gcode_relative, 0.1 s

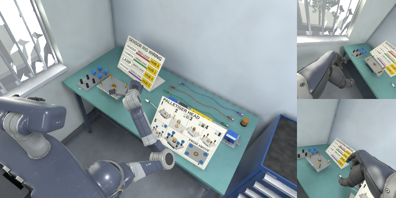R 562 9 372, 29 38 -88, 89 23 39, 38, tips 15 10 124, 16 83 125, 6 43 74, -10 40 67, -21 39 59. L 287 422 278, 73 -40 -56, -41 -90 12, 39, tips 15 -9 124, 15 -83 125, 6 -43 74, -10 -40 66, -22 -39 60. Base. Camera -57 -428 1176, 58 30 -76, 50 -87 4

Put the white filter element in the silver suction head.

T1 G91 G1 X7.6 Y-8.9 Z3.6 A3.4 B-0.7 C-5.6 S35.6
T1 M100 (thumb) -1.0 -2.2 0.0
T1 M100 (index) 0.0 2.5 -0.1
T2 G91 G1 X18.4 Y-9.6 Z-4.7 A-3.7 B-2.1 C0.9 S28.2
T2 M100 (thumb) 0.0 7.7 1.0
T2 M100 (index) -1.1 -8.4 1.1
T2 M100 (middle) 0.0 0.0 2.0
T2 M100 (ring) 1.0 0.0 2.0
T2 M100 (little) 0.0 0.0 1.0
